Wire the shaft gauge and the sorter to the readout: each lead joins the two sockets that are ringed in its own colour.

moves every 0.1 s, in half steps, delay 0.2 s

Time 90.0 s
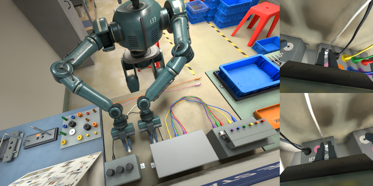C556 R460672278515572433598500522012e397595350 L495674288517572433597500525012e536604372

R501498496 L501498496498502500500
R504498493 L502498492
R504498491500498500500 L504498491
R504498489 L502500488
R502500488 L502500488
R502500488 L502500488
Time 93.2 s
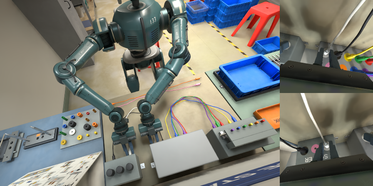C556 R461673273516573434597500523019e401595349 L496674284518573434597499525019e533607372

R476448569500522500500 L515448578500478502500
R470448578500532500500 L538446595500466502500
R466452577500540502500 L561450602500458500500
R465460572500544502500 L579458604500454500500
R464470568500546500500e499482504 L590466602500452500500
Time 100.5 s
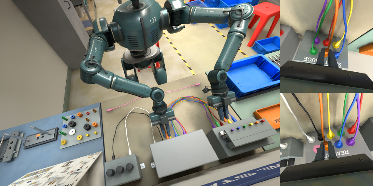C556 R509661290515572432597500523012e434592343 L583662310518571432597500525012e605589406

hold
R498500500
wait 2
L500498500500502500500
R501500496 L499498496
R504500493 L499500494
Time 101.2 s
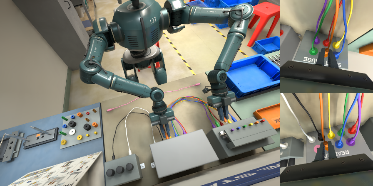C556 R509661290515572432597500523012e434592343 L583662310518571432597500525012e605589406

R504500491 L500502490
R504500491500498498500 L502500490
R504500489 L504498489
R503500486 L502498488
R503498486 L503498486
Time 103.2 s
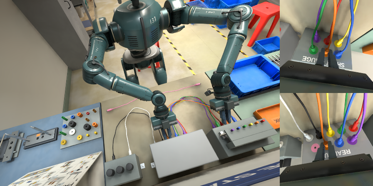C556 R511661285515573433597501523012e436593343 L584662305517573433597500525012e602589402

hold
R502508490500500500510 L502508490500500500510
R501508494500500500507 L501508494500500500507
R501508496 L500508500
R499500506 L498500508
R498496510 L498496508
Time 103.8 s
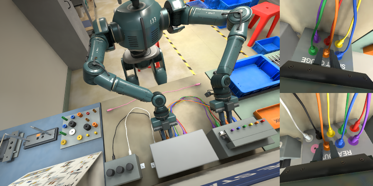C556 R511662284515573433597501523019e437594343 L584664305517573434597500525019e602590402

R496494509 L498494508
R497490514 L497490514
R491476527500504500500 L494476529500496500500
R483462543500508500500 L491462545500492500500
R461454561500520500500 L487454567500480500500
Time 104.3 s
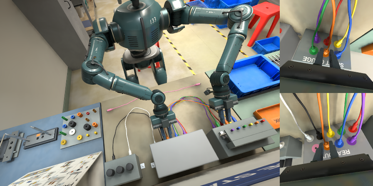C556 R510660287515573433597501523019e435592343 L583662308517573434597500525019e603589404

R436454573500534500500 L485452585498464500500
R408464571500548500500 L486462591498452500500
R390478561500554500500 L488474587500444500500e495480497
R381494555500558502500 L492490582500440500500e484486478
R377502553502558502500 L492500582500440500500e481494472
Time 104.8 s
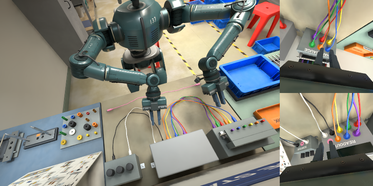C556 R495650304497572431600500496019e428584344 L580651327535572440586500551019e607585411

R377512555502560502500 L491510584500440500500e478500467
R376516559500560500500 L491516586500440500500
R376524561500558502500 L490524588500440500500
R377528563502556502500e447514510 L490530590500442500500
R383534566502556502500 L490536590500444500500
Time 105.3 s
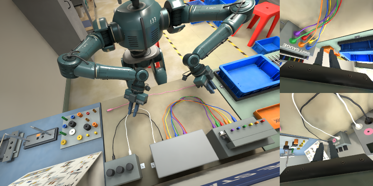C556 R461652320461572443582499443019e413584346 L577653351562572469544501590019e602584404

R385536566500556500500 L488540589500444500500e485524474
R388544567502554500500 L488546587500446500500e481516474
R397548563502550502500 L489550584500450500500e487524481
R418550553502542502500 L492554570502458500500e493534486
R439548541500532502500 L494552552502466500500e496542491
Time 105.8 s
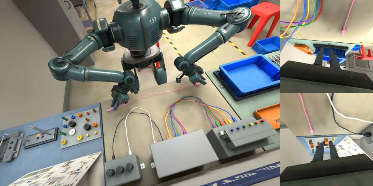C556 R434661335441572464551500414019e400589349 L575662372570572498502501600019e599589398

R462540525500522500500 L496544532500478500500e495536493
R481534513500512500500 L497536516500488500500e499526496
R493520503500506500500 L499520506e498514498
L500508502500498500500e502504500
L500500500e500500500
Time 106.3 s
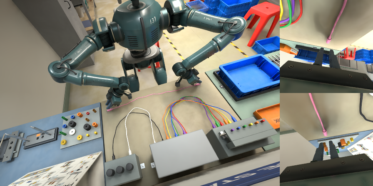C556 R422672343434572478531500405019e393596352 L573673382568572514479500598019e597598396

Le500498500
hold
hold
R502500500
hold
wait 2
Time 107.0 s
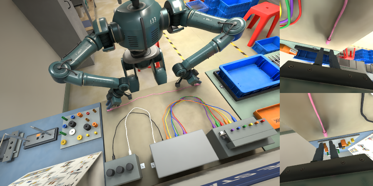C556 R422672343434572478531500405019e393597352 L573674382568572515479500598019e597598396

R500512498 L500510500
R499524496 L500520500500502502500
R499534496 L500530500
R498534498 L500534500
R500530500 L498532500
R500524500 L498526500
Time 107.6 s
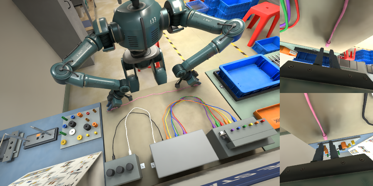C556 R422676342434572478531500405019e394599352 L573677382568572514480500598019e597600396

R500518500 L500518500
R500512500 L500510500
L500504500
hold
R500502500502500498481 L500504500500500500481
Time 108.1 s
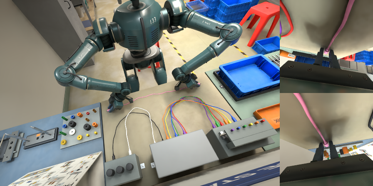C556 R422682342434572478531500405019e396602351 L573683382568572514480500598019e596604394

hold
hold
hold
R500502502
hold
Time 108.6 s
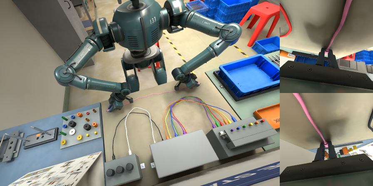C556 R422682342434572478531500405013e395602351 L573683382568572515480500598012e595604394

hold
R502484498500494500500 L495486493498508502500
R505466495500488500500 L489464485498514502500
R510446480500478500500 L475442471500522500500
R515440466500470500500 L460432453502530500500
R522442451500464500500 L446432434500536500500e453432462
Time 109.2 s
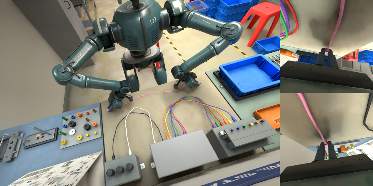C556 R423678341436572475536500407012e395600351 L571678380568572509486501599012e596602394

R526448444500462500500 L436434422500540498500e439428457
R527454438500460500500 L428440414500540498500e437444461
R525460436498460500500 L424448411500540500500e441462468
R528466434498460500500 L423456409500540500500
R528472434498460500500 L421460406500540500500
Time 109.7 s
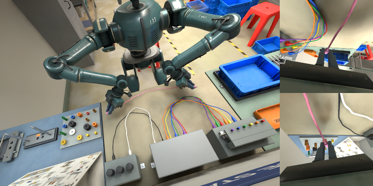C556 R429664327447572456565500424012e392590353 L556662361568572487520500598012e584588385

R528478434500460500500e485496511 L419468406500540500500
R528480434500460500500e479504512 L415470405498542500500
R530486435500460500500 L413478407498542500500
R529490437498460500500 L411484406500542502500
R529496438498458498500 L411494406500542502500e445516481
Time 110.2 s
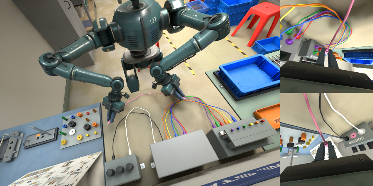C556 R436657310466572440587501451012e388587356 L535652337559572463553500585012e568582378

R528502440500458498500 L408500408500544500500e450522484
R528512440500456498500 L408510408500546500500e446530483
R531522439498454500500e491520502 L412520409500548500500
R529540437500452500500e494534499 L423532407498550502500
R528554434500452498500e504534493 L435542409498550502500
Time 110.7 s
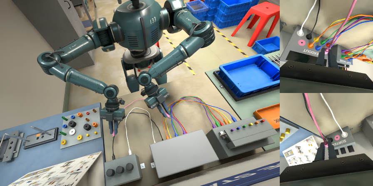C556 R443658294491572431599500487012e385587358 L511652312541572444581499558012e553585374

R523558437500460498500 L461542419500540500500
R519552447498472500500 L486536436500530500500
R514538460500484500500e519530486 L501526453500518502500
R508522471e512528490 L508518469
R503510484e507516495 L505510485
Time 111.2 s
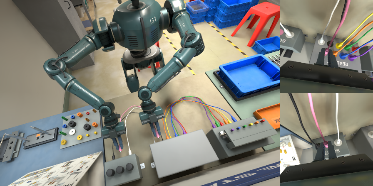C556 R449670278514572432598501521012e388594355 L500661292518572433597500526012e545594372

Re502504498 L503504496
hold
hold
hold
hold
R500498498 L501500496
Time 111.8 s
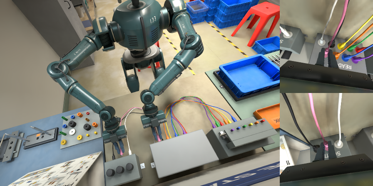C556 R450672275515572433597500522012e390598354 L501663289517572433597500525012e544597371

R501498496 L502498492498500498500
R502500492498498500500 L502500490
R502500488 L502500488
R502500488 L502500488
R504500489 L502500490
R502500488 L502500488
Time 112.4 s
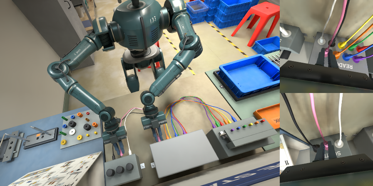C556 R450672274516572432597500523012e390598354 L501662287518571432597499525012e543597371

R502500488 L505498487
R503498484498500500500 L505498485498500500500
R504498480 L506498481
R504496478 L506498479
R505496476 L507498475
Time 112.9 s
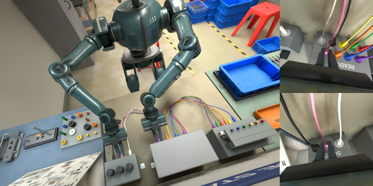C556 R451672272516572433597500523012e392598353 L502663285518572433597499525012e542598371

R506496473495500497500 L508498473494502499500
R506496471 L507496475492502498500
R506494473492500498500 L508496469
R507494467 L509494465492500500500
R508494463490502498500 L512494462490500500500
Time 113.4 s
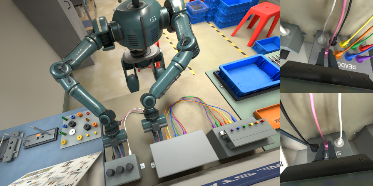C556 R451672270516572433597500523012e394598352 L502663284518572433597499525012e541599371

R501508494500500500500 L501506494500500500500
hold
hold
hold
R502508492
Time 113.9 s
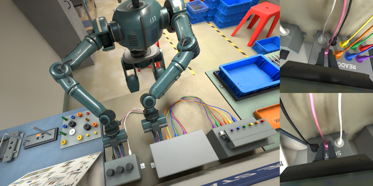C556 R451672270516573433597500523012e393598352 L502663284518572433597499525012e541599371

hold
R501508494500500500510 L501506494500500500510
R501508496500500500507 L501506496500500500507
R500504502 L500506498
R498498508 L497500504
R496496509 L498496508
